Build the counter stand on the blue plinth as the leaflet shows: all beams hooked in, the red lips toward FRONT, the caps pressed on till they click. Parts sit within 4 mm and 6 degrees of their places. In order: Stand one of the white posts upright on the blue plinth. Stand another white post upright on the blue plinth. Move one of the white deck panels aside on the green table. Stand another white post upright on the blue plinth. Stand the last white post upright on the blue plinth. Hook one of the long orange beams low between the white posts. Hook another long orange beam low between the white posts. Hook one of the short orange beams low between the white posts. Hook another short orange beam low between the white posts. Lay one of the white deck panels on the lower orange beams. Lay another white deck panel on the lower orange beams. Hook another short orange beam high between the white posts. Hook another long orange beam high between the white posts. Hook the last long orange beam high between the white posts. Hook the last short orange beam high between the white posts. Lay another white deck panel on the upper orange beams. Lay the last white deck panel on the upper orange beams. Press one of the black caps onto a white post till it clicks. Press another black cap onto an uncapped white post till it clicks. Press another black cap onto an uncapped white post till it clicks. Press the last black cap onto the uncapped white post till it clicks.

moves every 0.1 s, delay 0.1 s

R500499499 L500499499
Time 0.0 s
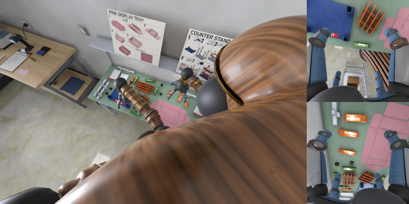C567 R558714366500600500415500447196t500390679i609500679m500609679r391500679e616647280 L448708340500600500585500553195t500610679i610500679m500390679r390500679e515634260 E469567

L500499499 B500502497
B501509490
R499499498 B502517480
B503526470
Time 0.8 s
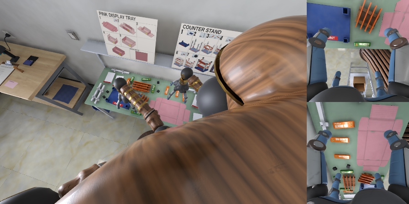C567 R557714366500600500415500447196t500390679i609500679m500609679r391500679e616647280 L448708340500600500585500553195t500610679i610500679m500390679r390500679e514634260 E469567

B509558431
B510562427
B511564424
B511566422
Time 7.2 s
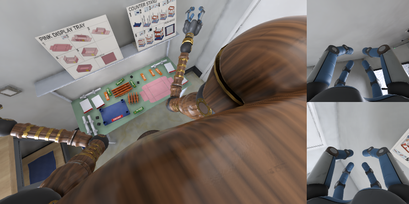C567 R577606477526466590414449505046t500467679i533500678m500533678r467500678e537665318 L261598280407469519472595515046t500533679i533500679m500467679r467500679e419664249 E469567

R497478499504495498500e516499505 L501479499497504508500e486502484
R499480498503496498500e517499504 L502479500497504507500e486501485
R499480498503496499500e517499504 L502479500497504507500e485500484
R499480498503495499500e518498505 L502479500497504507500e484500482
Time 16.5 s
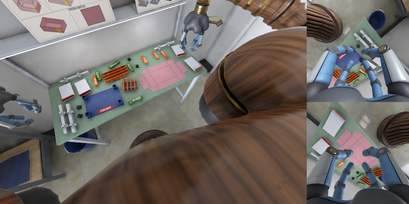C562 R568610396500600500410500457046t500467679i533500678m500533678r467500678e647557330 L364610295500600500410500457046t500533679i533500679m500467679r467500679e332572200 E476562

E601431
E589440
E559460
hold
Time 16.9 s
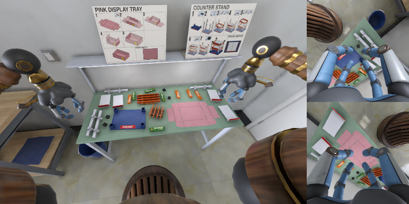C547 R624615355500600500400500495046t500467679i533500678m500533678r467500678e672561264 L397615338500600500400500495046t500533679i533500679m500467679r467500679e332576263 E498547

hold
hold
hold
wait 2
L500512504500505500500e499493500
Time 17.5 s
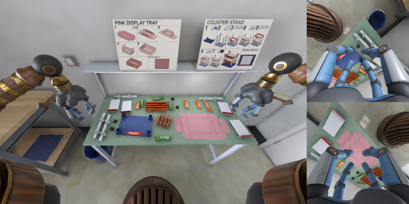C545 R629615350500600500400500499046t500467679i533500678m500533678r467500678e673561257 L401615342500600500400500499046t500533679i533500679m500467679r467500679e333577269 E500546

L499527509500510499500e496483494
L497539513500515498500e498491496
L496546516501518497500e502514501
L496551517502520497500e504529503
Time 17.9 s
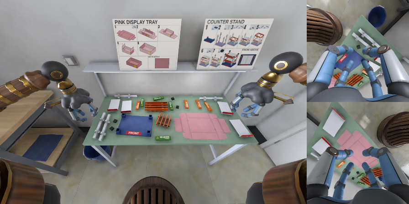C545 R629615350500600500400500499046t500467679i533500678m500533678r467500678e673561257 L401628347502600499401502516046t500533679i533500679m500467679r467500679e333575269 E500546

L496554517502520497500e505533503
L497553517502520497500e506531504
L497552518503520497500e507529505
L497551517503520498500e507527505
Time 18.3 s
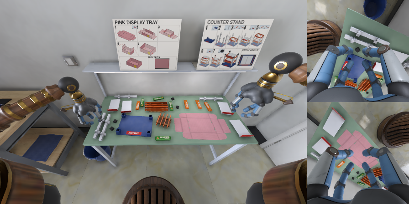C545 R629615349500600500400500499046t500467679i533500678m500533678r467500678e673561256 L400652355507600499411507545046t500533679i533500679m500467679r467500679e335588270 E500546

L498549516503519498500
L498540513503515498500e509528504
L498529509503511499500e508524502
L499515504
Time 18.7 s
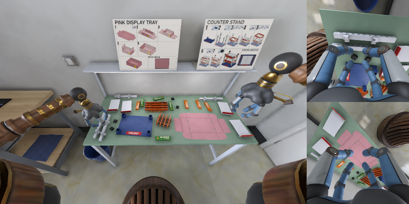C545 R629615349500600500400500499046t500467679i533500678m500533678r467500678e673561256 L399671361510599499426508567046t500533679i533500679m500467679r467500679e339599272 E500546

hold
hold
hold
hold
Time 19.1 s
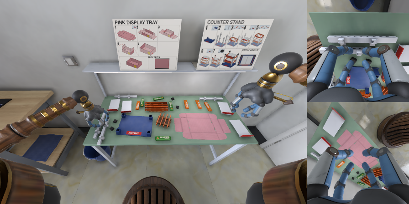C545 R629615349500600500400500499046t500467679i533500678m500533678r467500678e673561256 L398673362510599500428507569046t500533679i533500679m500467679r467500679e339600272 E500546

hold
hold
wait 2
L489504498
L478509498
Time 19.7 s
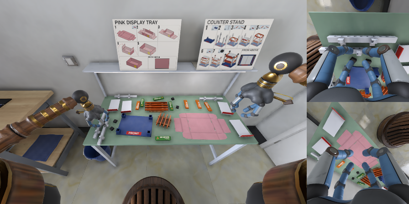C545 R629615349500600500400500499046t500467679i533500678m500533678r467500678e673561256 L397674362510600500428507569046t500533679i533500679m500467679r467500679e338600271 E500546

L475511498
L479510498
L488512498
L496515499500500500500
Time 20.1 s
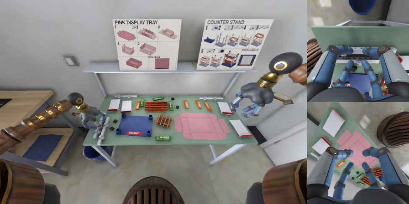C545 R629615349500600500400500499046t500467679i533500678m500533678r467500678e673561257 L388679362510599500428507569046t500533679i533500679m500467679r467500679e338602266 E500546

L500517500
L501516500
L500509499
hold
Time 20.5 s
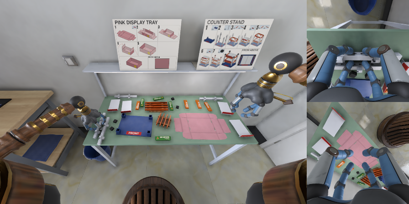C545 R629615349500600500400500499046t500467679i533500678m500533678r467500678e673561256 L388685362510599500428507569045t500532678i533500678m500467679r467500679e339605266 E500546

L500502498t500496500i496500500m500504500r505500500
hold
Lm500504500r505500500
Lt500502501i496500501m500505500r505500500
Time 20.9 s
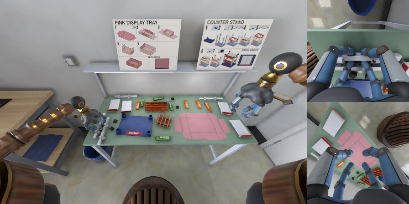C545 R629615350500600500400500499046t500467679i533500678m500533678r467500678e673561257 L388685362510600501428507569038t500528678i529500678m500471679r471500679e339605266 E500546

Lr505500500
Li496500501m500505500r505500500
Li502500500m500505500r501500500
Lt500501500i499499500m500501500r502500499
Lt500496498i493499497m500506496r508500496
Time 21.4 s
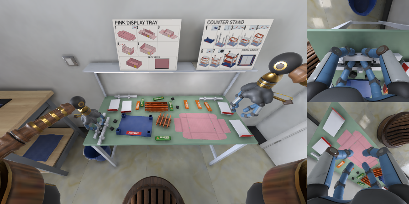C545 R629615350500600500400500499046t500467679i533500678m500533678r467500678e673561257 L388685362510600500428507569035t500529678i527501679m500475679r475500679e339605267 E500546

Lt500492497i486499494m500513493r515500493
Lt500489495i482499491m500517491r519501490
Lm502515492r516502492
hold
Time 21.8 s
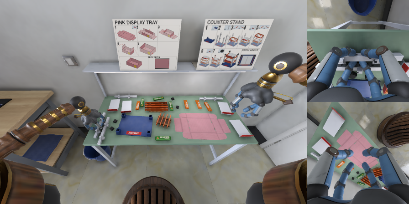C545 R629615350500600500400500499046t500467679i533500678m500533678r467500678e673561257 L388686362510600500428507569027t500526677i523502677m497479677r480497677e339605266 E500546

Li486496493m505512493r514504492
hold
Lm505512494r513505493
hold
R491500500500500501500t500505500i496500500m500496500r504500500 L501491500500499499500
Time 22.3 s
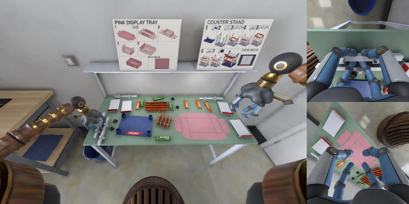C545 R629615349500600500400500499046t500467679i533500678m500533678r467500678e673561256 L388686362510599500428507569027t500526677i523503677m497479677r480497677e339605266 E500546

R476501502500500503500 L503476502499496497500i486494493m506512494r513506493e497490505
R459501505500501506500t500505500i496500500m500496500r504500500 L512464505497489493500e499491509
R446501506500501508500t500501500i499500500m500499500r501500500 L529461507495479487500e504502511
R440502507500501509500t500504498i495500498m500495498r505500498 L544466505493472484500e508512511
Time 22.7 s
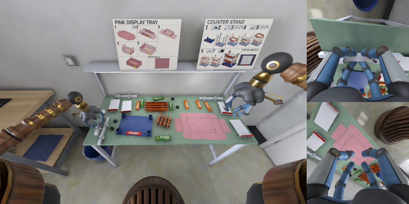C545 R612616351492600500400492500037t500473679i529500678m500529678r471500678e672564265 L395672364521598499418518554027t500526677i523503677m498479677r480498677e339603268 E500546

R437503508500501510500t500501500i499500500m500499500r501500500 L554473502491471484500i486493493r513508493e510518511
R437503507500501511500t500502499i497500499m500497499r503500499 L560478500490471484500e512521511
R437503507500501511500t500506498i492500497m500492497r508500497 L562480499488472484500t500491496i486492493m507511494e513522511
R437503507500501511500t500511495i485500493m500485493r515500493 L562481498487473484500e515522512
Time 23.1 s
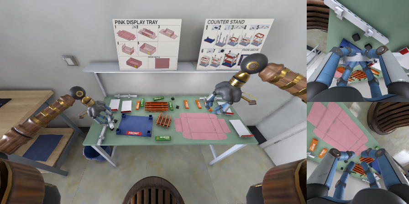C545 R584617355478598499402478501030t500476677i525500677m500525677r475500677e668569280 L421662365544590499411544510027t500526677i523503677m498480677r480498677e344611273 E500546

R437503507500501511500 L562482498486475484500e516523512
R437503507500501510500t500493503i507500504m500507504r493500504 L562482498484475485500e517523513
R437503508500501510500 L563482497483476485500m508511494r513509493e519523514
R437502508501501511500 L562482498482477485500e520523514
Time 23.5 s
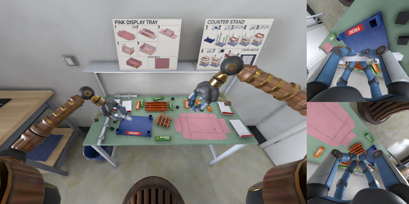C545 R555618358465594499406465503027t500476678i523500677m500522677r477500677e660575296 L450654364563578500427559465027t500526677i523502677m498480677r480498677e351621278 E500546

R437503507500502511500i504500502r496500502 L561483498481479485500i485491492r513510493e521523514
R437503507500502511500 L555485497482482486500e520521512
R436503508501501511500 L544487497485486489500e517517509
R437502508500501511500 L528491498491491492500e512512505
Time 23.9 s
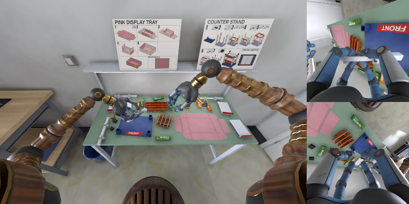C545 R527620361451587499413451505034t500473679i527500679m500526679r473500679e649582311 L474647364576565500453556432027t500526677i523502677m498480677r480498677e359628284 E500546

R438503507500501510500 L511496499497496496500i485490492m509510494r513510493e506507501
R444503506501501509500
R456502505501501508500e477515519 L499499499
R473500503500501506500
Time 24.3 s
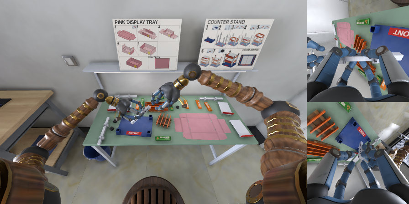C545 R503621364441580499420441506034t500473679i527500679m500527679r473500679e637589323 L477646364578562501457555429027t500526677i523502677m498479676r480498677e360630284 E500546

R489500501
Lt500490495i485489492m510510495r513511493
hold
hold
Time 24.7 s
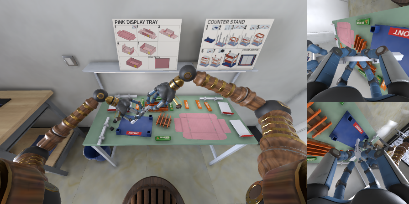C545 R499621364439579499421439507034t500473679i527500679m500527679r473500679e635590324 L477646364579562501457556429027t500526677i523502677m498479677r480498677e360630284 E500546

hold
R501499499
R502499498
hold
hold
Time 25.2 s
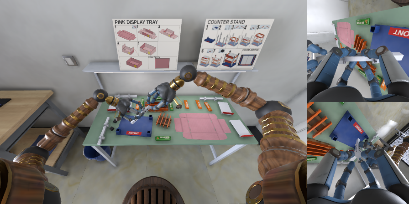C545 R500621364438579499421439507034t500473679i527500679m500527679r473500679e636590324 L477646364579562501457556429027t500526677i523502677m498479677r480498677e360630284 E500546

hold
R498503499501498500500
R495507498501496499500
R492511498501497499500
R490513499
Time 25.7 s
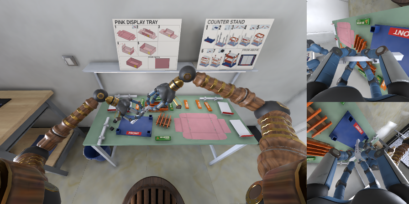C545 R498623364439579498421439504034t500473679i527500679m500527679r473500679e634592325 L477646364579562501457556429027t500526677i523502677m498479677r480498677e360630284 E500546

R488515498
R488515498
R493509499
hold
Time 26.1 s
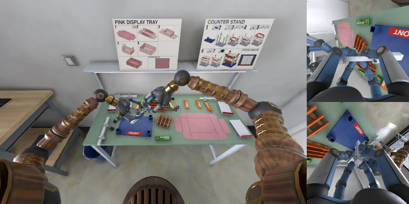C545 R493630364439579497421439503034t500473679i527500679m500527679r473500679e630595327 L477646364579562501457556429027t500526677i523502677m498479677r480498677e360630284 E500546

R501499498
Rt500503500i497500500m500498500r503500500
Rt500505500i495500500m500495500r505500500
Rt500505500i495500500r505500500
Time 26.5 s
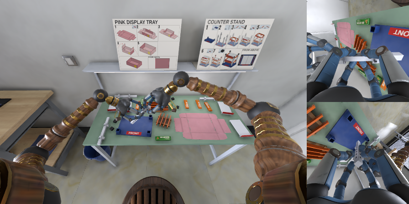C545 R493630364439579498421439503032t500475679i525500679m500526679r475500679e631595327 L477646364579562501457556429027t500526677i523502677m498479677r480498677e360630284 E500546

Rt500505500i495500500m500495500r506500500
Rt500505500i495500500m500495500r506500500
Rt500505500i494500500m500500499r506500500
Rt500505500i494500499m500501499r500500499
